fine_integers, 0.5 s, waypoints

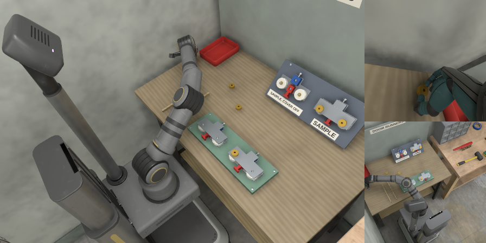R 527 383 6, 0 0 -100, 71 71 0, 12, tips 14 21 91, 15 55 92, 5 37 62. Base. Camera -17 -550 891, 25 58 -77, 80 -57 -17
52683,38277,553,12043,29014,-25,1235,1427,2067,9060,1465,5468,9187,539,3658,6234,0,0,0

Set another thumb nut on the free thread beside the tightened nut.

52658,38267,478,12043,29013,-27,0,1413,2888,8807,1576,4516,8812,542,3666,5710,2,-8,0
